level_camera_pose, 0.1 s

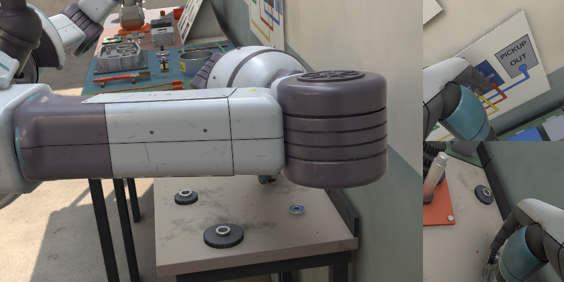R 72 532 1075, 14 98 -12, 62 1 79, 14, tips 21 34 153, 23 81 155, 9 56 78. L 37 228 1498, 0 100 0, -99 0 -16, 119, tips 21 13 152, 30 -130 154, 6 -130 154. Camera 563, -4 39 92, 100 9 0
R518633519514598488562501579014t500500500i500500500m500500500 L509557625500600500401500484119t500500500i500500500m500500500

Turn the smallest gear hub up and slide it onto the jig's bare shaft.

R518633519527594478562500579000t501511498i502490498
